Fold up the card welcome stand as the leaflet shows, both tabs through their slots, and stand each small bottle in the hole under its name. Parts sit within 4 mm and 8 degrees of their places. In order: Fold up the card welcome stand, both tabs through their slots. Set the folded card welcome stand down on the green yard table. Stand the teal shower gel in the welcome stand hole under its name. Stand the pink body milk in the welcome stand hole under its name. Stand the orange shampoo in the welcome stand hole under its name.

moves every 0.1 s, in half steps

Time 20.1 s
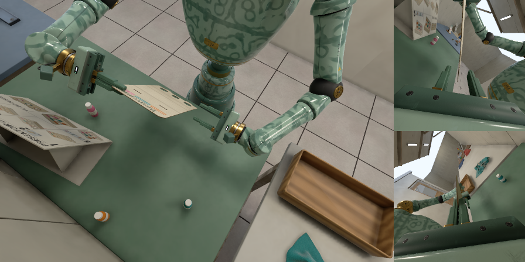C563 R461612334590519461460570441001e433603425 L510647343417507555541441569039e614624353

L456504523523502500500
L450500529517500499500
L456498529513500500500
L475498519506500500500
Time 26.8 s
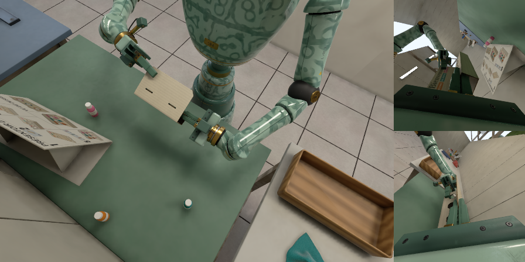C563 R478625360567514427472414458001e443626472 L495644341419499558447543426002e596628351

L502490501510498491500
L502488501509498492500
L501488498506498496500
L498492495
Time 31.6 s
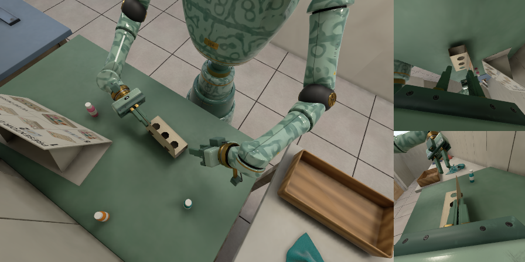C563 R470667338569524431429501430001e451628441 L510657312445575538418460459036e596616338

R500526500500502500521 L501512477467516497504e490504503
R500514500 L502512475465514497500
L500510475465514497500
R501504503 L500510475468516495500
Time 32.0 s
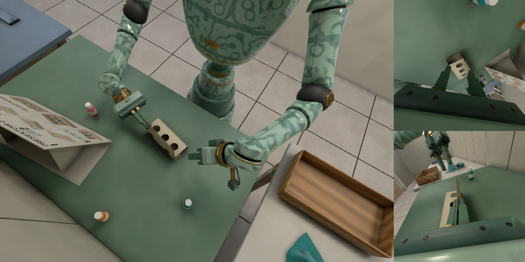C563 R470670338568523431429501430001e452628439 L510660307450583524414454480040e594616338

L499510472466516495504
L501508473466514495500
R499494502 L501508473466514495500
R496480507 L501508473466516495500
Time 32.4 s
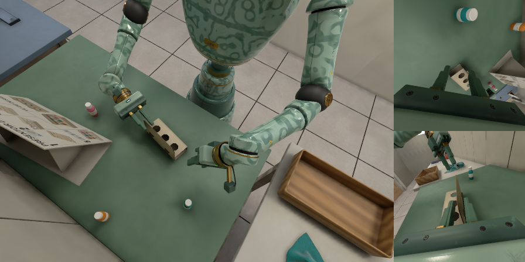C563 R470670338568524431428501430022e452628440 L510662300455589508411455502044e594616338

R490460511 L499506472466516495504
R481436519501502496500e478500541 L500506475467514493500
R475422523501504490500 L500506475467514493500
R477436524502508482500 L499506472467514493500
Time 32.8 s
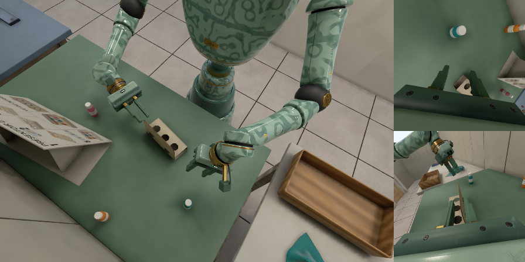C563 R466658342567523430427504431022e448628448 L510664295459591491410462523048e593617338

R481458519503514472503 L499506472467514493500
R484476516505516468500 L501504473467514491500
R483484513505516468500 L501504473467514491503
R483486511505516468500 L499502472465514490500
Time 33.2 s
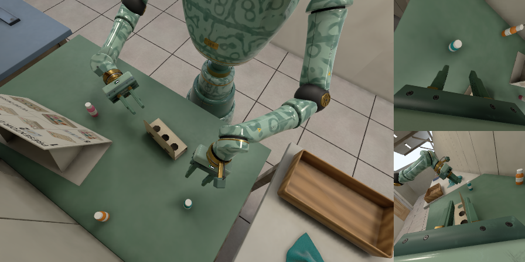C563 R462652345563511423423522440025e449630455 L510665288463589473412475540051e593617339

R485486512505514468500 L498502474467514491500
R485488512505514468500 L500502475467514491500
R485490512504514470503 L500502477470514490500
R485490512504516470500 L500500481475510492500
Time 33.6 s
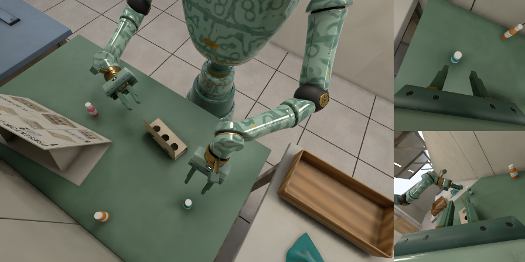C563 R459649348556500417425543450026e453632459 L509666283465583456416493554051e593618339

R483490511505516468500 L498498487480508495500
R483490511505514468500 L500500494
R483490511504512470500
R487492508503510478500
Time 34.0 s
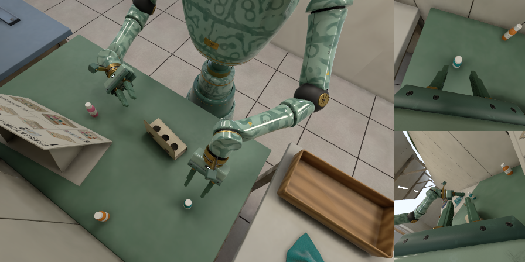C563 R455647350545492411432561460028e457634463 L509666281465579450418499557051e593618340

R492496506501508484500
R494496504501504490500
R499498502
hold
